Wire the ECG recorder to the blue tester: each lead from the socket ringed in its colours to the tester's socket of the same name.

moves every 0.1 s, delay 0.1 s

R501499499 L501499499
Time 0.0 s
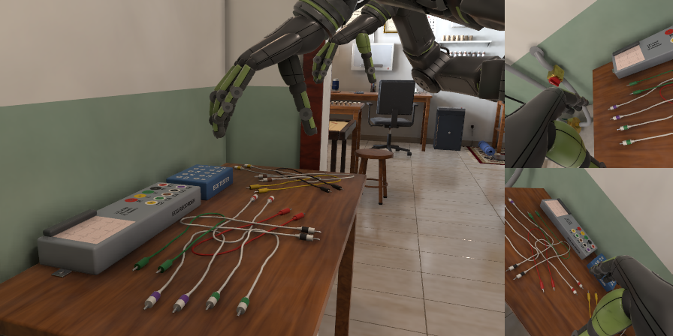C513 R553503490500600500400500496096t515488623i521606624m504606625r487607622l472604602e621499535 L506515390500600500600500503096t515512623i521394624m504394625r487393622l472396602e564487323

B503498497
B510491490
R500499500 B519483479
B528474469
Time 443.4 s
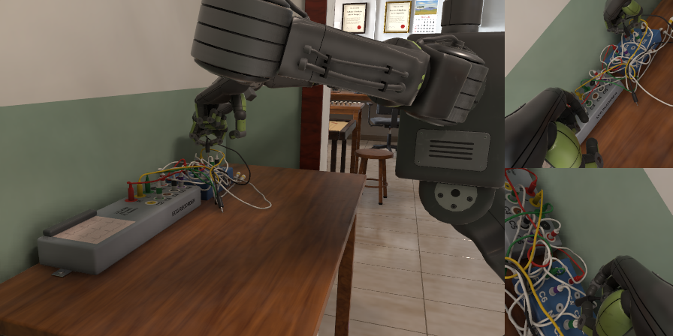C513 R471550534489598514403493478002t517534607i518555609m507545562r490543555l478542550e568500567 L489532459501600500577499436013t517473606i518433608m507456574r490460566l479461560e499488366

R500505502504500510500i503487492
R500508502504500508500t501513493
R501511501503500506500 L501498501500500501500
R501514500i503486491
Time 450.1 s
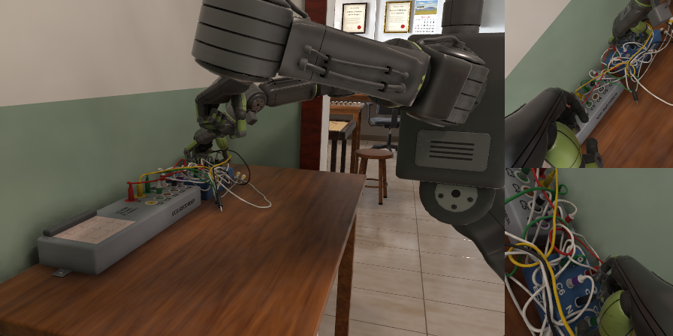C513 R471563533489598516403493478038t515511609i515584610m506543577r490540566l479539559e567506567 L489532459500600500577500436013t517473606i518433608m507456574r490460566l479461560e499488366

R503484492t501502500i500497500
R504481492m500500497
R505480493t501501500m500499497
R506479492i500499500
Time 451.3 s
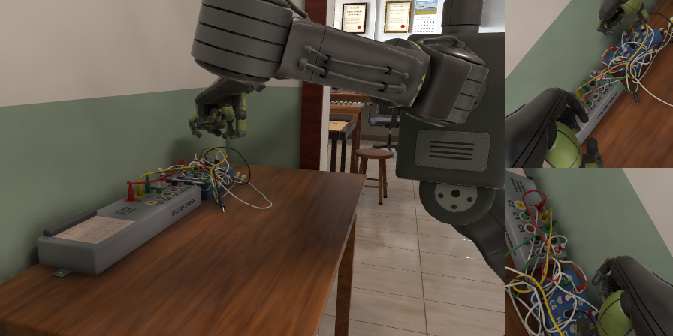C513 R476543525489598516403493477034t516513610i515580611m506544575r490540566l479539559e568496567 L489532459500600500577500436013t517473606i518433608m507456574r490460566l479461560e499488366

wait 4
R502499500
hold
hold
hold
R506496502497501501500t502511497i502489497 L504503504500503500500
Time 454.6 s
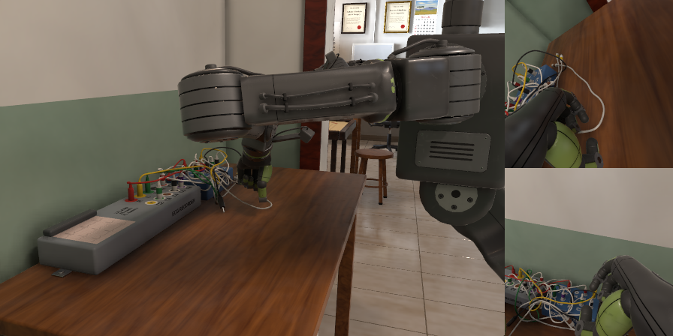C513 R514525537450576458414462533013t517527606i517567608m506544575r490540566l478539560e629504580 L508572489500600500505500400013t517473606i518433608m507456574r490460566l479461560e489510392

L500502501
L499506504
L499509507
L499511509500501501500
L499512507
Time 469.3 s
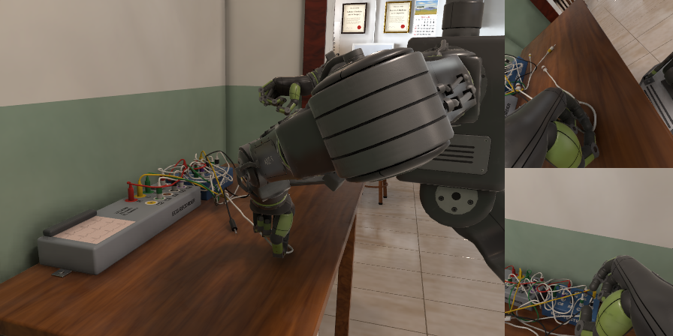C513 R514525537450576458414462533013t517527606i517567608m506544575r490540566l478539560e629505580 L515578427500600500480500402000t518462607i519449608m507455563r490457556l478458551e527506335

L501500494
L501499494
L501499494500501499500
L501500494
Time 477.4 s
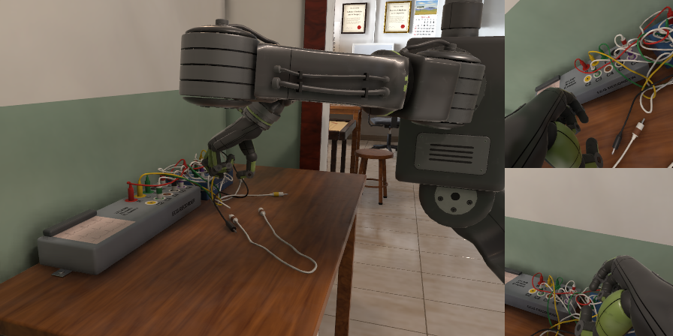C513 R500528505450576458414462533013t517527606i517567608m506544575r490540566l478539560e591510578 L492554460500600507600500495013t517473607i517433608m506457574r490460566l479461559e492497380

L511525510501473500500e494498550
L509527508500478500500e497497542
L505527504500486500500e499505527
L503524501501492500500
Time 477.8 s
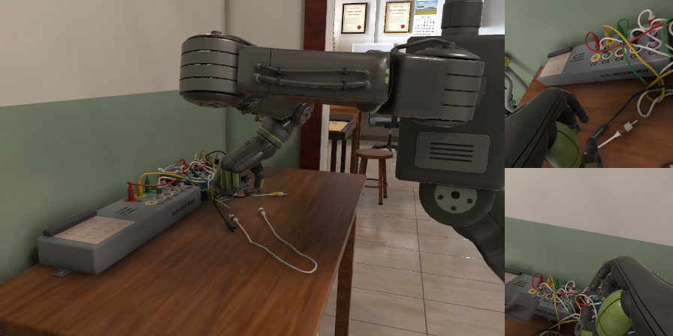C513 R500528505450576458414462533013t517527606i517567608m506544575r490540566l478539560e591510578 L496565464497600507595500532013t517473607i517433608m506457574r490460566l479461559e489499401

L502518499
L501511499
L500505499
hold
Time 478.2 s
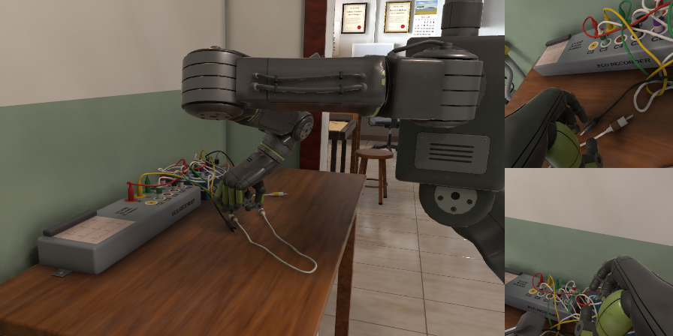C513 R500528505450576458414462533013t517527606i517567608m506544575r490540566l478539560e591510578 L496572464497600508593500536013t517473607i517433608m506457574r490460566l479461559e488503405

hold
L501499500
L501499499
L499501496500497500500
L496504492500494500500
L494507488500490501500e500503496
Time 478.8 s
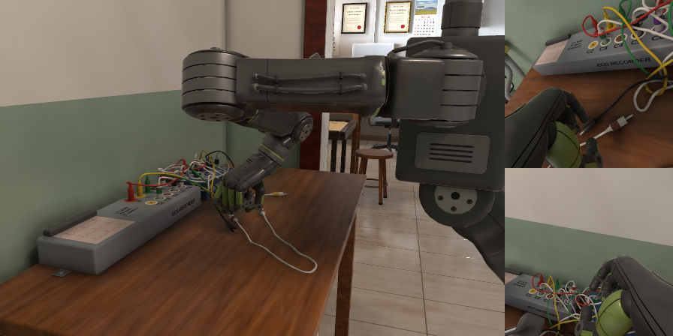C513 R500528505450576458414462533013t517527606i517567608m506544575r490540566l478539560e591510578 L496573464497600508593500537013t517473607i517433608m506457574r490460566l479461559e488504404

L493509485500488501500
L493511486500490500500
L495513489500493500500
L498509495
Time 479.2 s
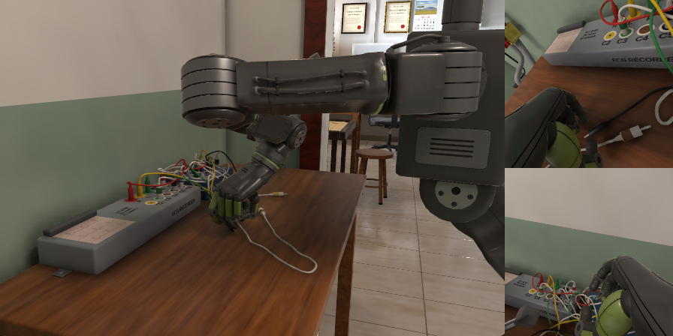C513 R500528505450576458414462533013t517527606i517567608m506544575r490540566l478539560e591509578 L493577458496600507586500551013t517473607i517433608m506457574r490460566l479461559e489506402

L500507498
hold
hold
hold
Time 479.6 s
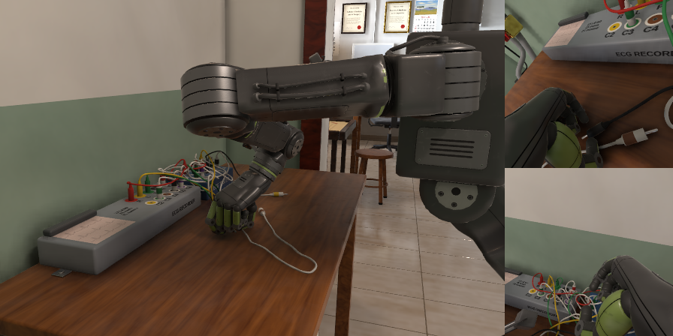C513 R500528505450576458414462533013t517527606i517567608m506544575r490540566l478539560e591509578 L492581457495600507585500553013t517473607i517433608m506457574r490460566l479461559e489509401

hold
hold
L501499499
hold
hold
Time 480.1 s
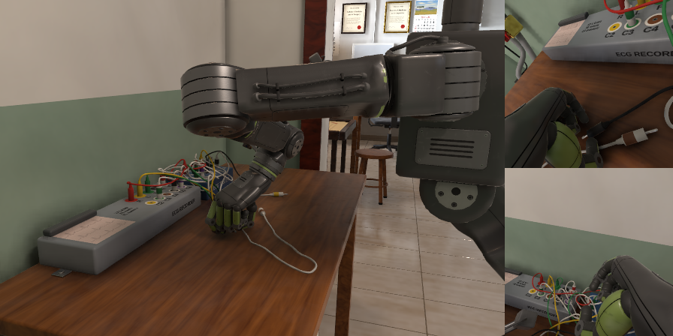C513 R500528505450576458414462533013t517527606i517567608m506544575r490540566l478539560e591509578 L492580457495600507585500553013t517473607i517433608m506457574r490460566l479461559e489509401

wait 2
L501500499
L501501499
L501501499
hold
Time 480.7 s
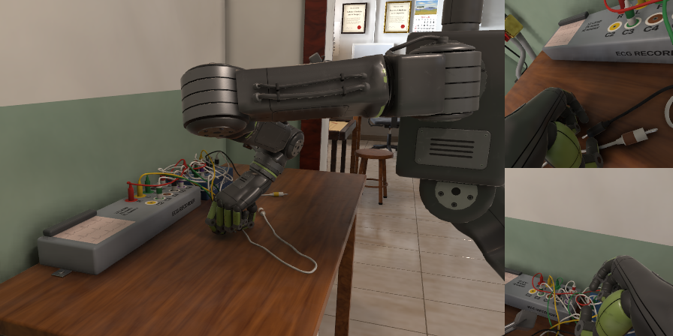C513 R500528505450576458414462533013t517527606i517567608m506544575r490540566l478539560e591509578 L492581457495600507585500553013t517473606i517433608m506457574r490460566l479461559e489509401

L501501499
Lt500495500i501505500
hold
Li501505500
Li500505500
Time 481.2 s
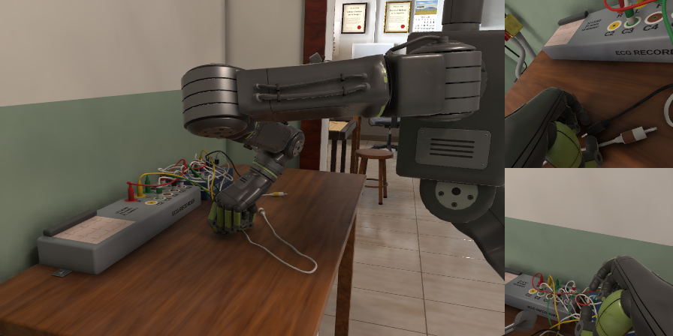C513 R500528505450576458414462533013t517527606i517567608m506544575r490540566l478539560e591509578 L492581457495600508585500553008t518470606i518437608m506457574r490460566l479461559e489509401

Li500505500
Lt500498500i500505500
Lt500496500i501505500
Lt500496500i501505500
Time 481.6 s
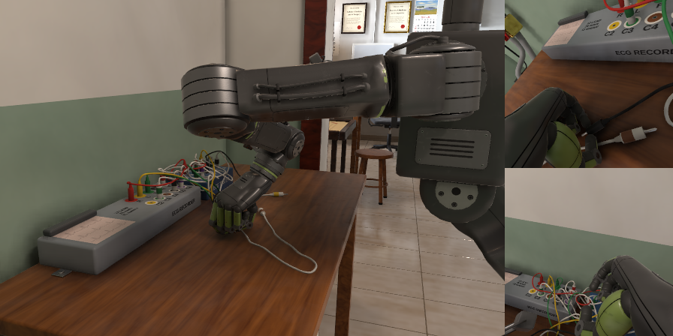C513 R500528505450576458414462533013t517527606i517567608m506544575r490540566l478539560e591509578 L492581457495600508585500553004t518468606i518443608m506457574r490460566l479461559e489509401

Lt500498499i500502499
Lt501494497i501506496m500500497r500500498l500500498
Lt501490495i502509494r500500497
L500500499t501490495i502510494m500500497r500500497l501500497
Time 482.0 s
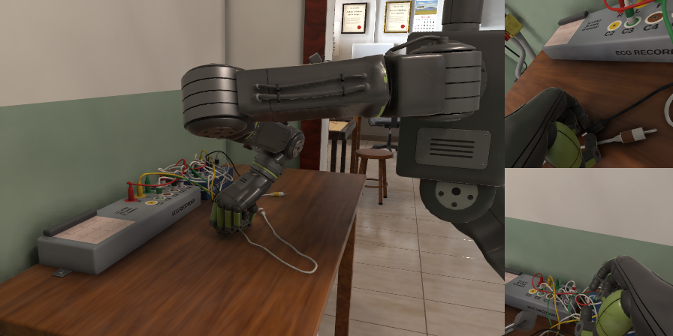C513 R500528505450576458414462533013t517527606i517567608m506544575r490540566l478539560e591509578 L492581457495600507585500553001t518467606i519444608m506456573r490460565l479461558e489509401

Lm500500497r500500497
L500500499m500500497r500500497l501499498
Lm500500497r500500497l500500498
Li502510495m500500497r500500497l500500498
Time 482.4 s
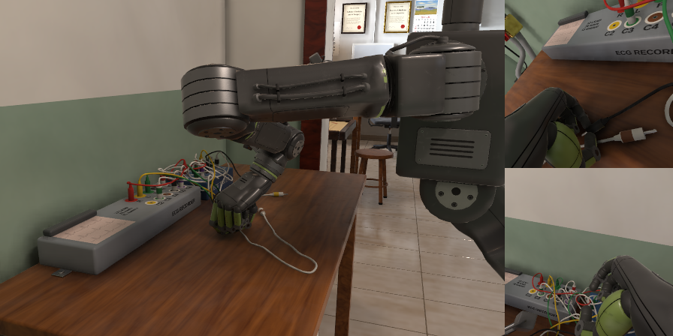C513 R500528505450576458414462533013t517527606i517567608m506544575r490540566l478539560e591509578 L492581457495600507585500553000t518466606i519444608m506456569r490460561l479460555e489509401

L500501499
Lm500500497r500499497l500499498
hold
Lm500500497l500499498
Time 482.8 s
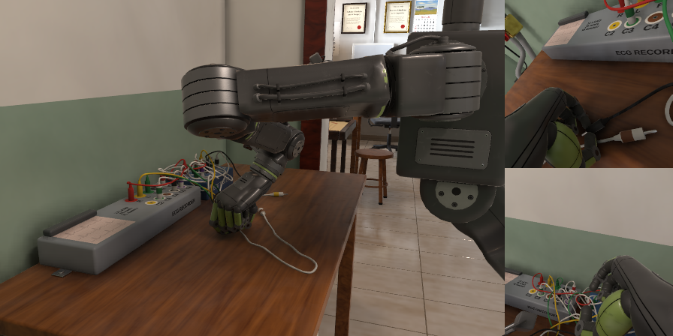C513 R500528505450576458414462533013t517527606i517567608m506544575r490540566l478539560e591509578 L492581457495600507585500553000t518466606i519444608m506456566r491460558l479460553e489509401

hold
Rt499494501i499506500 L500500499m500499498r499499499l500499499
L500498499
Rt500495500 L500494499
L500487500t501491496r500498499
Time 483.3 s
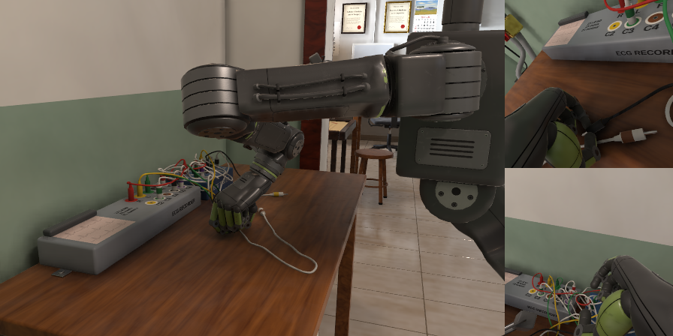C513 R500528505450576458414462533021t516522607i517572608m506544575r490540566l478539560e591509578 L492581457495600507585500553001t518466606i519444608m506455563r490458556l478458551e489509401

L500481501501502500500
L500476502504506499500
L498474504507511498500
L496473507510517496500
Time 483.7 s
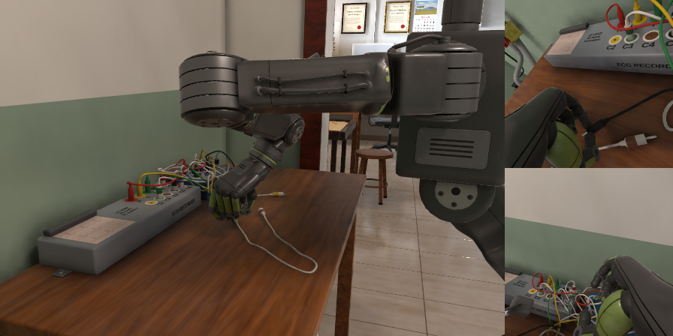C513 R500528505450576458414462533022t517521606i516573608m506544575r490540566l478539560e591509578 L492572458497599511588497548001t518466606i519444608m506455563r490457556l478458551e489505398

L494473508513521495500
L494474509515524495500e510487451
L494477510516525494500e514492454
L493483511515526492500e515497458
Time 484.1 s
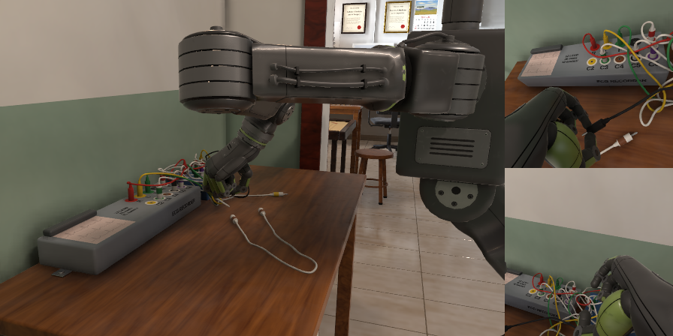C513 R500527505450576458414462533022t517521606i516573608m506544575r490540566l478539560e591509578 L490561463510595529598485516001t518466606i519444608m506455563r490457556l478458551e491499382

L492489511514526490500
L491491512514525489500
R500501499 L492497512512525488500
R499502495 L492496513511525487500
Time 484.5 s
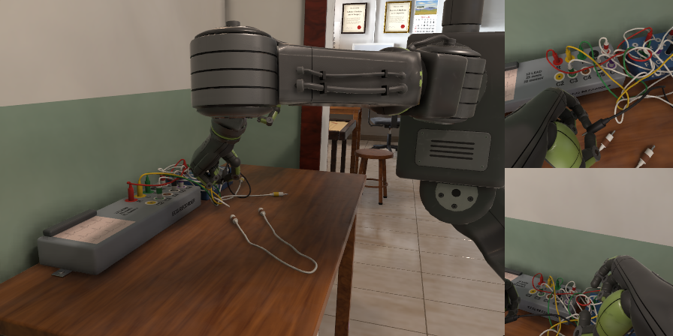C513 R500528505450576458414462533022t517521606i516573608m506544575r490540566l478539560e591510578 L488557468537585538592471475001t518466606i519444608m506455563r490457556l478458551e497499367

R496504490 L492495513510524487500
R491507482 L492493513509522487500
R486511474 L493492513507521487500
R483514466e460513479 L494490513505521487500
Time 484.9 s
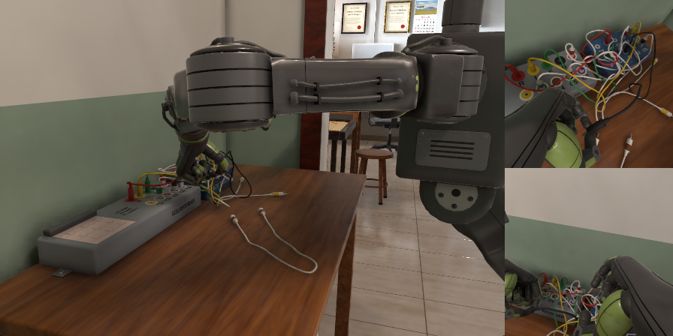C513 R497530499450576458414462533022t517521606i516573608m506544575r490540566l478539560e586512576 L485554474564570531571461442001t518466606i519444608m506455563r490457556l478458551e496503370

R481515463e459513476 L496489513504521487500
R483514465e463513474 L497489512504519489500
R486513470 L498491510504516490500
R490508478 L499493507503512493500
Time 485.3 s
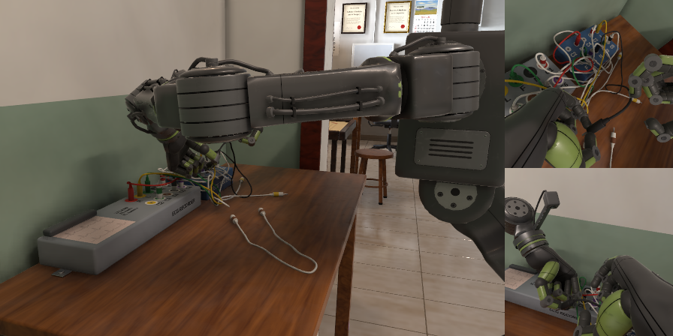C513 R489537484451576458414462533022t517521606i516573608m506544575r490540566l478539560e569518567 L483549478582556513543454422001t518466606i519444608m506455563r490457556l478458551e491508384

R494504486 L500495504502508496500
R498501494 L501497502
hold
hold
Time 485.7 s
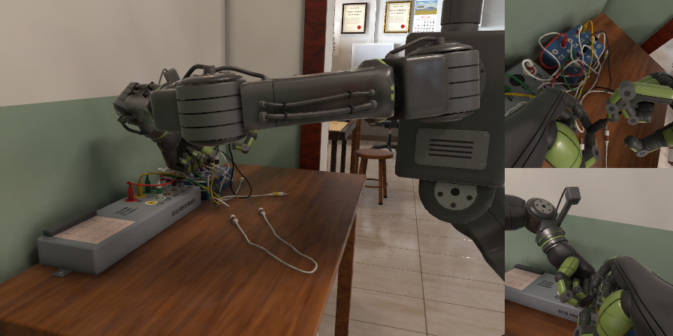C513 R486539479450576458414462533022t517521606i516573608m506544575r490540566l478539560e563521561 L483548479586551506533454417001t518466606i519444608m506455563r490457556l478458551e490510392

L502499500499500500500
Rr500500499 L501499500
L501499501500500500500
hold
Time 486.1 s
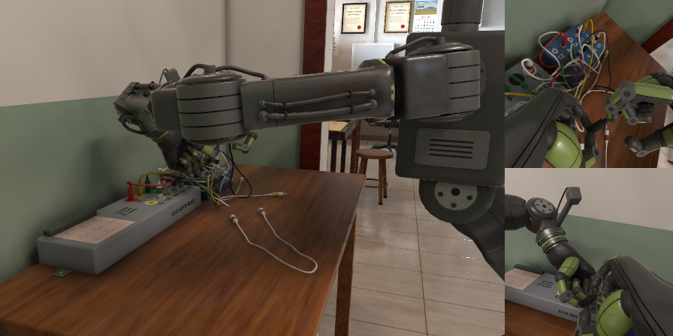C513 R486539479450576458414462533022t517521606i516573608m506544575r490540566l478539560e563521561 L483548479586551506533454418001t518466606i519444608m506455563r490457556l478458551e490510392

L501499500
hold
R502499501
hold
hold
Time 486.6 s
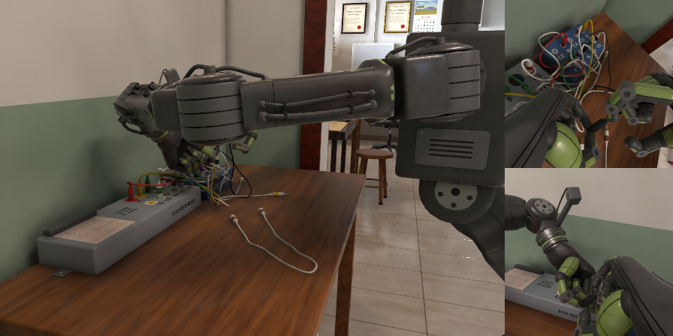C513 R486539479450576458414462533022t517521606i516573608m506544575r490540566l478539560e563521561 L483548480586550506532454417001t518466606i519444608m506455563r490457556l478458551e490510392

hold
hold
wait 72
R498500501502498496500t500505500i501495500
R494502503504497492500
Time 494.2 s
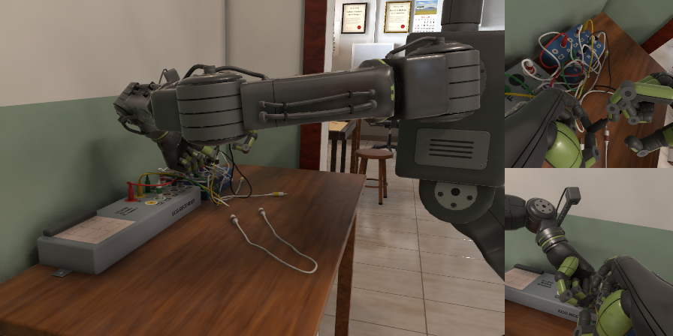C513 R486539479451577458413462532022t517522606i516573608m506544575r490540566l478539560e563521561 L483548480586551506533454417001t518466606i519444608m506455563r490457556l478458551e490510392

R490503505507496489500i501495500
R489505505508495487500i500496500
R491505502506496489500t500501500e490479495
R494506499503497494500t500502500
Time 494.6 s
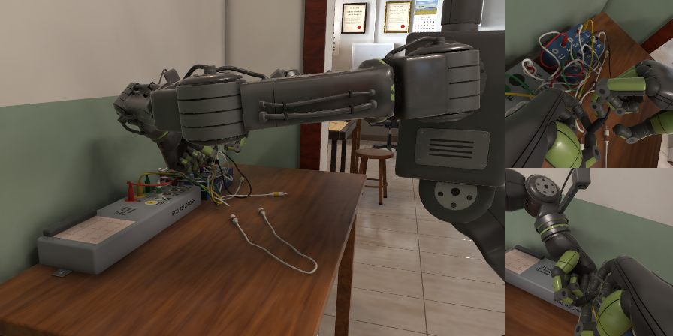C513 R482542482467587464406475524013t517527606i517566608m506543574r490540566l478539560e560513561 L483548479586550506533454418001t518466606i519444608m506455563r490457556l478458551e490510392

R497506497502499497500t500500499i501497499
R499505497501500499500t500503498i501494497m500500498r500500498l501500498
Rt500501500i500501500m500500501r500500501l501500500
Ri499502501r500500501
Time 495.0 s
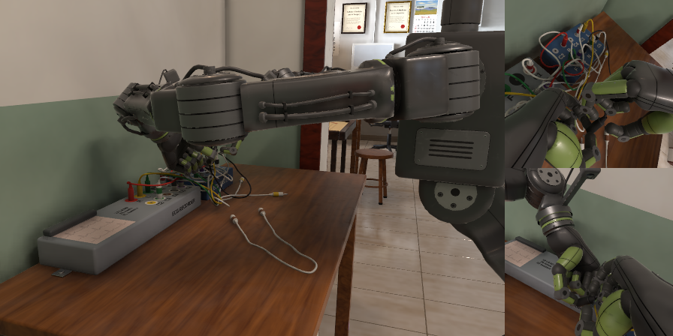C513 R481544481471589466405478522009t517529605i518562606m506543572r490540565l479539559e558510559 L483548479586550506533454418001t518466606i519444608m506455563r490457556l478458551e490510392

R501501499t500499501l500500501
Ri500501500m500501502
Rm500501502
Rt501504500i501495500
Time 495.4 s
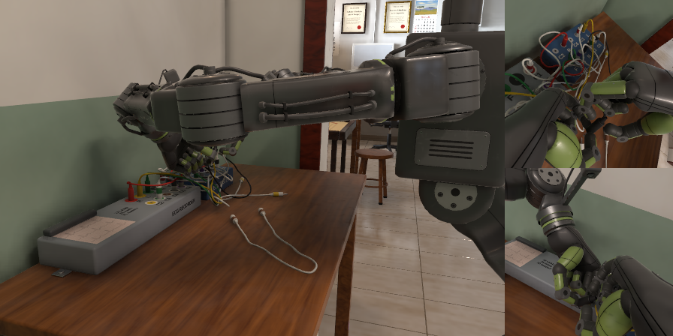C513 R481544481471589466405478522011t517528606i517565608m506543573r490540566l479539560e558511559 L483548479586550506533454418001t518466606i519444608m506455563r490457556l478458551e490510392

Rm500500501
Rt500504500i500495500
Rt500503500i500495500
Ri501495500
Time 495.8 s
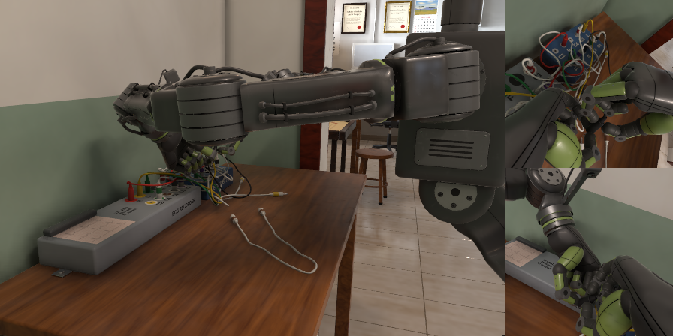C513 R481544481471589466405478522004t518532606i518560608m506543573r490540566l479539560e558511559 L483548479586550506533454418001t518466606i519444608m506455563r490457556l478458551e490510392

Rt500502500i501495500
Rt500500499i500497498
Rt501509495i502489494m500500499r500500498l500500498
Rt502517491i504483489m500500497r500500497
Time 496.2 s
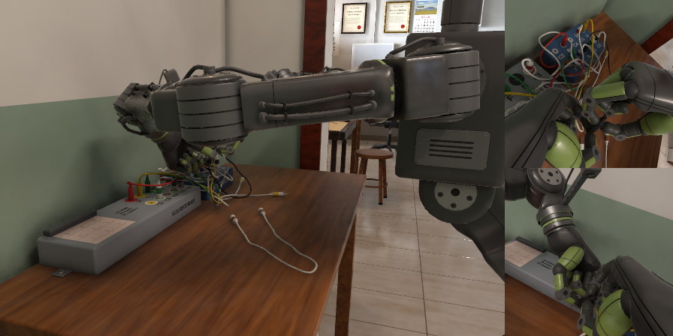C513 R481544481471589466405478522002t518534606i518557608m506543573r490540566l479539560e558511559 L483548479586550506533454417001t518466606i519444608m506455563r490457556l478458551e490510392

Rt502519489i504481487m500500497l501500497
Rt502520488m500500497r500500497
Ri504481487m500500497r500500497l501501497
Rm500500497r500500497
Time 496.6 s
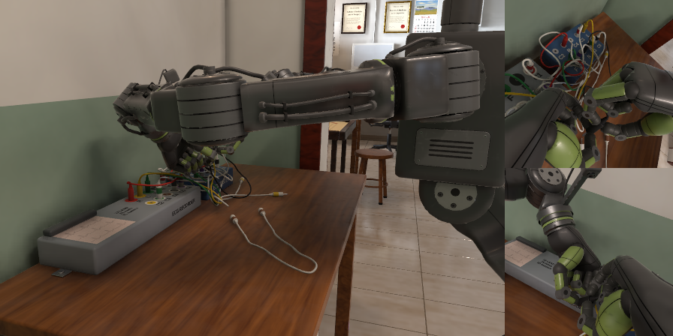C513 R481544481471589466405478521001t518534607i519556608m507543568r490540562l479539557e558511559 L482548479586550506533454417001t518466606i519444608m506455563r490457556l478458551e490510392

Rm500500497r500500497l500500498
Rm500500497r500500497l500500498
hold
Rt502521487m500501498r500501498l500501498
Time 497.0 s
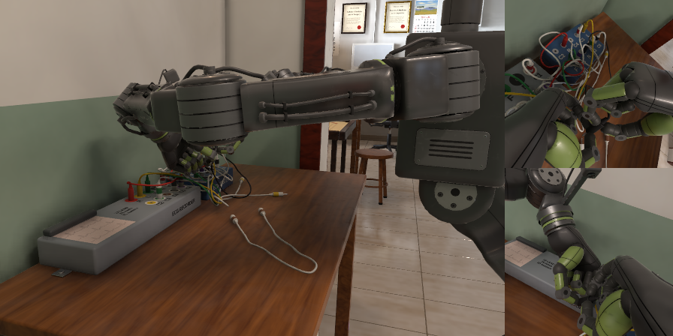C513 R481544481471589465405478521001t518534607i519556608m507544565r490540559l479540554e558511559 L482548479586550506533454417001t517466606i519444608m506455563r490457556l478458551e490510392

hold
hold
Ri504480486r499501499l500501499
L501499500
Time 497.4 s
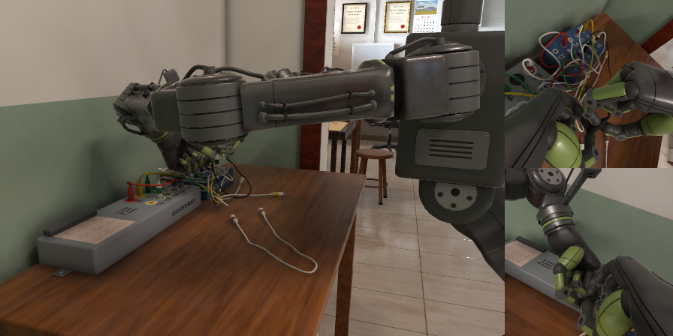C513 R481544481471589466405478521001t518534607i519556608m506545563r490541557l479541552e558511559 L482548479586550506533454417001t517466606i519444608m506455563r490457556l478458551e490510392

hold
Rr500502499
hold
Lt501494497i501507496
Lt500499499i500502499
Lt500502500i500499500
Lt500504501i500497500
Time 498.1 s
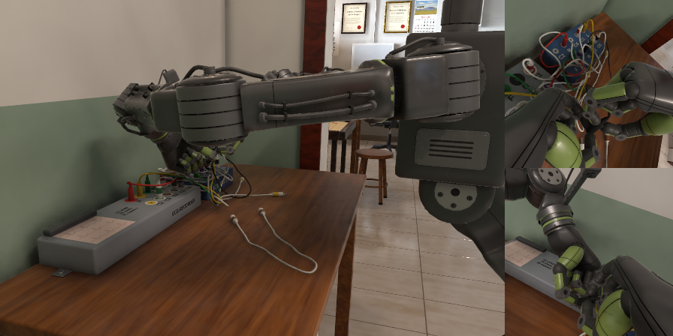C513 R481544481471589466405478522001t518534607i519556608m506545563r490543556l478541551e558511559 L482548479586550506533454417001t517466606i518443609m506455563r490457556l478458551e490510392

Lt500506500i499492499m500500501r500501501l500500501
Rt502519489i504482488m500500499l500501499 Lt500509501i499489499m500501506r500502504
Rt502514492i503486491r500501499 Lt500504499i499492499m500502507r500501503l501502505
Rt501511494i502489494 Li500497500m500501507r500501506l500501503
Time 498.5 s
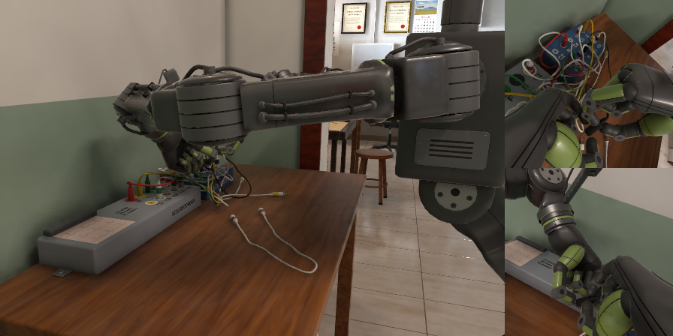C513 R481545480471589466405478522001t518534607i518556609m506545563r490543556l478542551e558511559 L482548479586550506533454417014t517474607i518434608m506456566r490458558l478458552e490510392

R501499500 Lt500498500m500500506l501503504
Li500501500r500500504l501502503
Lr500500502
L499498500m500500501r500500502l500500502
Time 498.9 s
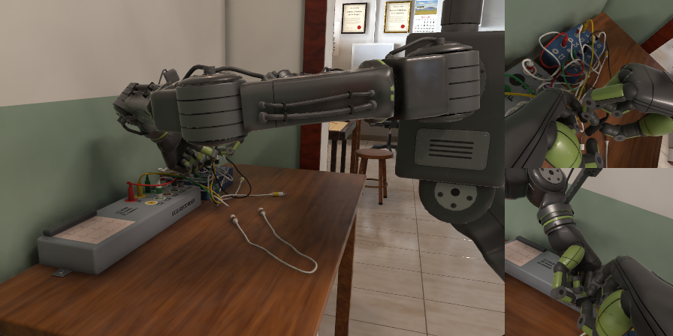C513 R481545480471589466405478522001t518534607i518556609m506545562r490544555l478542550e558511558 L482548479586551506533454417013t517473607i518433608m506457573r490459563l479462557e490510392

L495496498
L489493496500500501500r500500502
R500498501501499500500 L486490491499499504500r500501501l500499501
R495497502503498499500 L489487483498498509500
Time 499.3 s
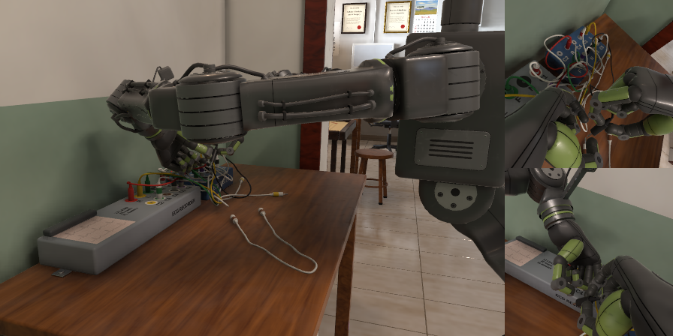C513 R481545480471589466405478521001t518534607i518556609m506545562r490544555l478542550e558511558 L479546478586551506533454418013t517473607i517433608m506457574r490459566l479462559e489510393

R489495504506496498500 L495484473497497515500
R480492506511493497500 L505481463496496522500
R471490508515490496500 L513480456495494526500
R463490511519488495500 L518480454494494529500e526476440
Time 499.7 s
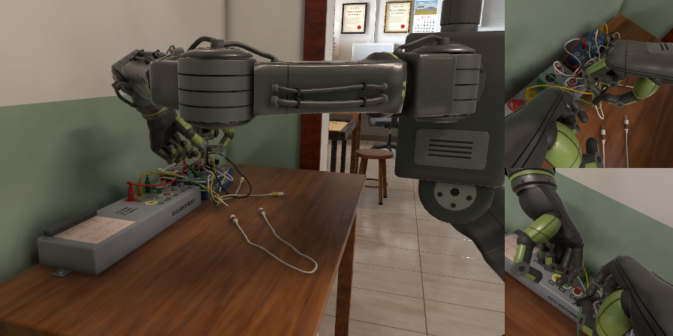C513 R474543483477594475403479511001t518534607i518556609m506545562r490544555l478542550e555506556 L477540465569572507549461422013t517473607i517433608m506457574r490460566l478461559e492503379

R458494514520487494500t501513493i503487492r500499500 L521480454494494530500e531480444
R457500515519488494500t501515491i503485490 L522481454494494530500e534487450
R460507515517489495500t502517490i504483489 L521483456494494528500e535493456
R466514513514491497500t502519488i504482487 L520485461494495525500e532498465
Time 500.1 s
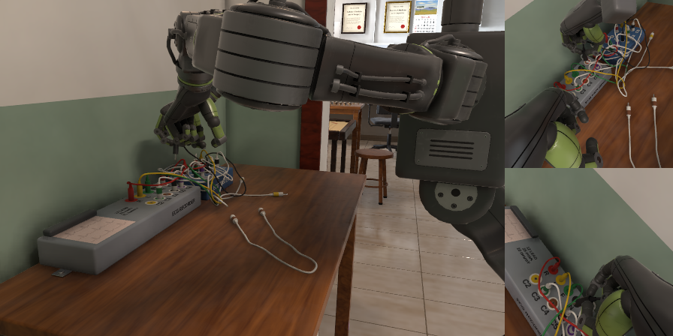C513 R456542489489599499401489488001t518534607i519556609m506545562r490543555l478542550e546497545 L484534445530595505570482431013t517473607i517433608m506457574r490460566l479461559e505495354

R473520511511493498500t502521487i504480486 L517487467495496522500
R482523508507496499500i505480485 L512491477496498515500
R490523505504498500500 L508494487497499509500
R497521503i504480486 L504497495
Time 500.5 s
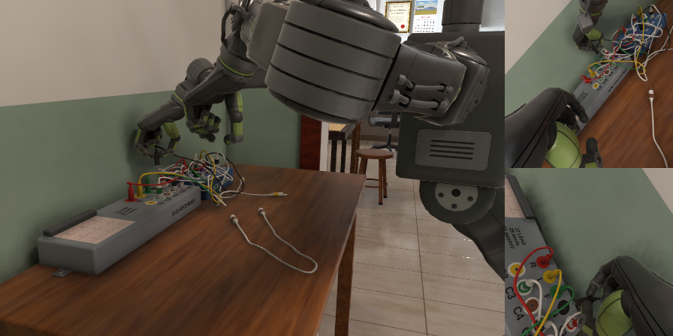C513 R445551494492599512403495478001t518534607i518556609m506545562r490543555l478542550e540500532 L488530432502600501577499436013t517473607i517433608m506457574r490460566l479461559e518495341

R500517501t502517490i504484489r499501500
R501511500t501512493i502488492m500501499r499501499
R501506500t501511494i502489493r500501500
hold
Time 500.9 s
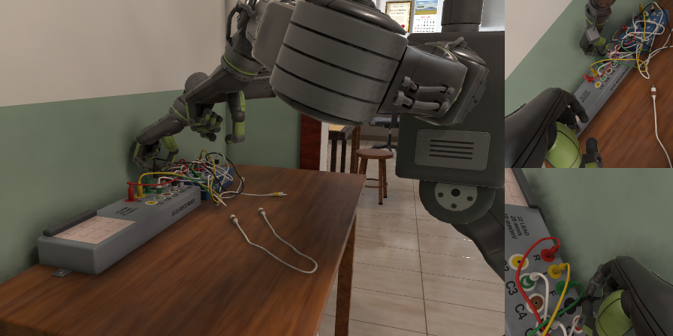C513 R444558494492599513403495478001t518534607i522556609m506545562r490543555l478542550e539504531 L488529431500600500577500436013t517473607i517433608m506457574r490460566l478461559e519496340

R502500500i497490494m500500501
hold
hold
hold
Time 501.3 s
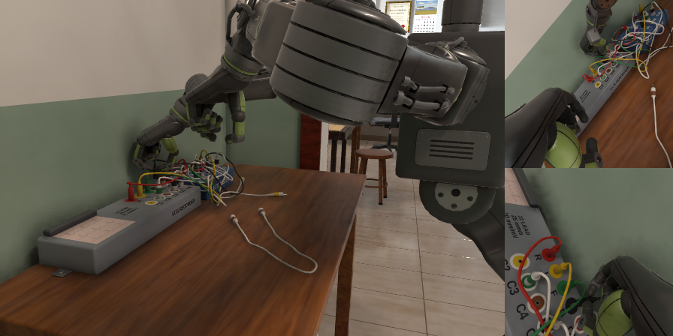C513 R445558494491599513403494478002t517534607i518556609m506546562r490544555l478542550e539505531 L489529431500600500577500436013t517473607i517433608m506457574r490460566l479461559e519496340

hold
L502499501
L502499502
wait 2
R501499501503500502500
